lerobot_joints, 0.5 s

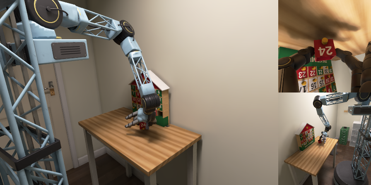R joints -4 92 -31 108 -54 -77 -68, 574 -86 68, 42 51 -75, -60 78 19, 46, tips 0 -36 176, 30 111 168, 0 33 178, -30 114 166. Torso joints 858. Camera -294 -697 562, 78 57 -25, 57 -82 -7
{"j1.pos": -3.9, "j2.pos": 92.3, "j3.pos": -30.7, "j4.pos": 107.8, "j5.pos": -53.7, "j6.pos": -77.0, "j7.pos": -67.9, "grip.pos": 30, "thumb_x.pos": 0.0, "thumb_y.pos": -36.3, "thumb_z.pos": 175.8, "index_x.pos": 30.3, "index_y.pos": 110.9, "index_z.pos": 168.3, "middle_x.pos": 0.0, "middle_y.pos": 33.2, "middle_z.pos": 177.9, "ring_x.pos": -30.3, "ring_y.pos": 113.7, "ring_z.pos": 166.0, "t1.pos": 858.3}

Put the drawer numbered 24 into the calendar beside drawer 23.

{"j1.pos": -0.8, "j2.pos": 87.2, "j3.pos": -24.1, "j4.pos": 115.5, "j5.pos": -35.2, "j6.pos": -77.7, "j7.pos": -66.0, "grip.pos": 20, "thumb_x.pos": 0.0, "thumb_y.pos": -23.0, "thumb_z.pos": 172.8, "index_x.pos": 30.3, "index_y.pos": 107.8, "index_z.pos": 169.5, "middle_x.pos": 0.0, "middle_y.pos": 14.0, "middle_z.pos": 172.2, "ring_x.pos": -30.3, "ring_y.pos": 100.5, "ring_z.pos": 173.7, "t1.pos": 859.1}
